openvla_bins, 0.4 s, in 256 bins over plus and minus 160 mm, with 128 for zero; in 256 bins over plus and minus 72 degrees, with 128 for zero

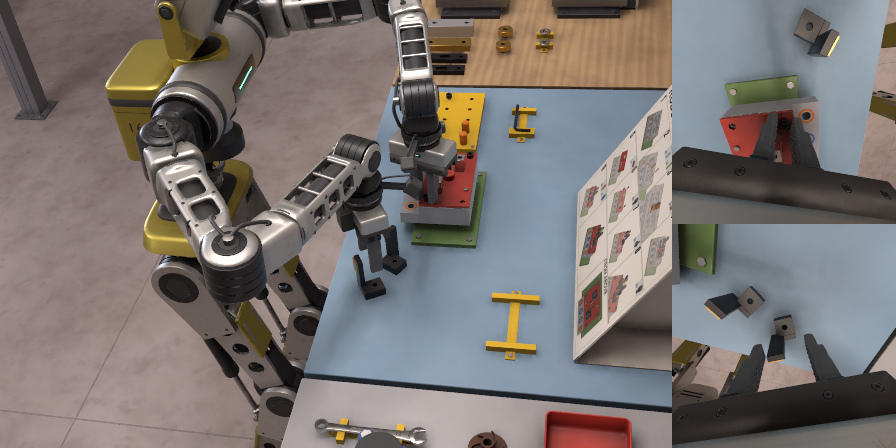R 58 51 1546, 12 75 65, 30 59 -75, 50. L 164 -54 1647, 12 75 65, -84 -27 47, 17. Base. Camera 2017, -12 -75 -65

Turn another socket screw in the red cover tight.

128 128 128 128 128 128 116 128 128 128 127 123 124 1 128 128 128
